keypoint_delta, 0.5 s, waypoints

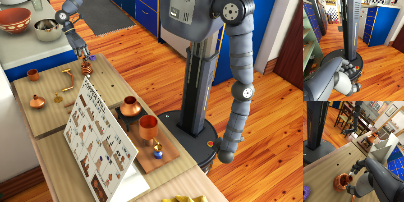R -372 836 1210, 1 100 0, 70 0 -71, 39, tips 16 20 124, 24 74 125, 6 74 125, -10 40 66, -21 39 59. L 404 1174 853, 55 79 29, 48 -1 -88, 37, tips 15 -21 124, 21 -72 126, 4 -73 125, -13 -73 121, -28 -75 109. Base. Camera 1758, 0 70 72, 100 0 0

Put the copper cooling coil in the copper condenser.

R500512499506500493491500508t499504500i500496500m500495499r500500500l500500500 L500500500502500496498500504t500500500i500500500m500500500r500500500l500500500 B500500500
